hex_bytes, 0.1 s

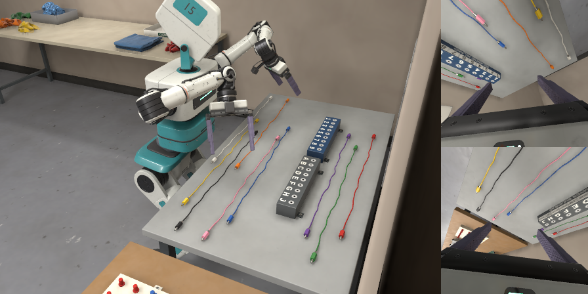R 25 717 1159, 8 82 -56, 99 0 14, 128. L 298 717 1694, 51 82 27, -47 0 88, 128. Base. Camera 923, -1 52 85, 100 2 0

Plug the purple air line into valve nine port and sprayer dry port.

80080080080080080000080080080080080080000082C8007FF
